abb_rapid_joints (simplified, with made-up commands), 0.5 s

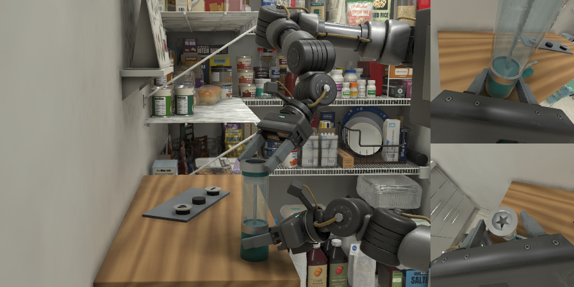R joints 99 9 -108 120 -56 -48 -20, 532 28 202, 65 40 -64, 52 -85 0, 76. L joints 3 9 -27 109 -15 -37 -165, 533 32 41, 75 -54 -38, -58 -81 0, 58. Torso joints 789. Camera 670 1042 415, -5 -98 -17, -100 5 0
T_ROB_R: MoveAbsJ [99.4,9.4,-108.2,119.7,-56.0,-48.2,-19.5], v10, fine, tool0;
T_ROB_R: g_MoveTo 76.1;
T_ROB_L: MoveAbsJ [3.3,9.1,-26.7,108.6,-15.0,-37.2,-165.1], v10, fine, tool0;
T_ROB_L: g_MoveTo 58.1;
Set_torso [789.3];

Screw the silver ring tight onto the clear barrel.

T_ROB_R: MoveAbsJ [102.1,8.5,-106.9,114.7,-57.6,-33.4,-21.5], v40, fine, tool0;
T_ROB_R: g_MoveTo 78.1;
T_ROB_L: MoveAbsJ [3.2,9.2,-26.6,108.6,-14.9,-36.9,-165.2], v10, fine, tool0;
T_ROB_L: g_MoveTo 48.0;
Set_torso [790.4];
